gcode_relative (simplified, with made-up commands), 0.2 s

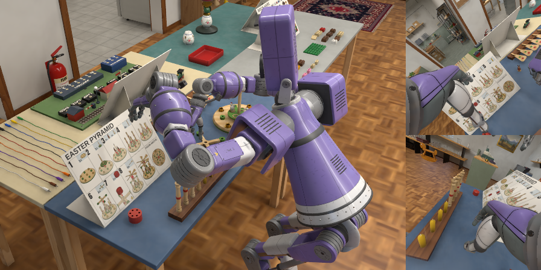R 443 102 119, -21 3 -98, -4 100 4, 28, tips 15 16 125, 15 76 126, 6 43 74, -10 40 66. L 420 353 341, 0 0 -100, -100 0 0, 96, tips 15 12 123, 21 -106 124, 4 -106 125, -13 -107 122. Base. Camera -551 1139 1167, 55 -60 -58, -74 -68 0

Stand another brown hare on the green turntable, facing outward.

T1 G91 G1 X0.0 Y0.0 Z0.0 A0.0 B0.0 C0.0 S28.2
M100 (base) -11.3 -32.5 1.6
